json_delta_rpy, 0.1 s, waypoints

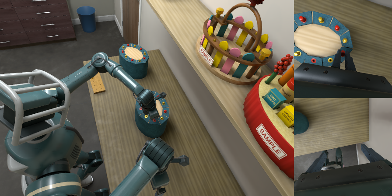R 385 -288 413, 0 0 -100, 0 -100 0, 110. L 551 50 208, 34 0 -94, 0 -100 0, 13. Base. Camera 263 -437 1080, 26 56 -79, 94 -33 7

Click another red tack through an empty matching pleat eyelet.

{"right": {"position": {"x": 0.1, "y": 0.0, "z": 0.0}}, "left": {"position": {"x": 0.0, "y": -1.3, "z": -10.6}, "rotation": {"roll": -0.4, "pitch": 0.0, "yaw": 0.5}, "grip": 0.00}, "base": {"forward": 0.1, "left": 0.7, "turn_left": 0.0}}
